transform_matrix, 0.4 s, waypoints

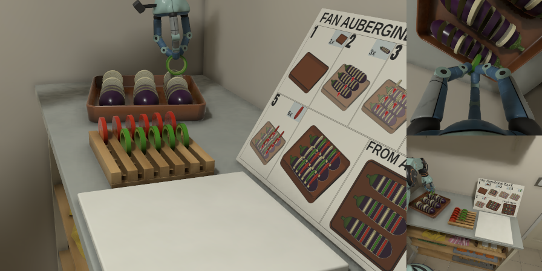R 636 227 120, 6 -15 -99, 21 97 -13, 4, tips 0 -13 147, 7 6 144, -6 6 144. Base. Camera 246 -970 346, 34 88 -33, 93 -36 2
matrix: -0.976 0.208 0.060 0.636 0.198 0.969 -0.147 0.227 -0.089 -0.131 -0.987 0.120; gripper: 0.004; thumb: 0.000 -0.013 0.147; index: 0.007 0.006 0.144; middle: -0.006 0.006 0.144
base: 0.000 0.000 0.000

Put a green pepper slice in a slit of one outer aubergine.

matrix: -0.976 0.209 0.063 0.634 0.199 0.970 -0.142 0.228 -0.090 -0.126 -0.988 0.097; gripper: 0.000; thumb: 0.000 -0.003 0.141; index: 0.001 0.001 0.140; middle: 0.000 0.000 0.140
base: -0.001 0.000 0.000
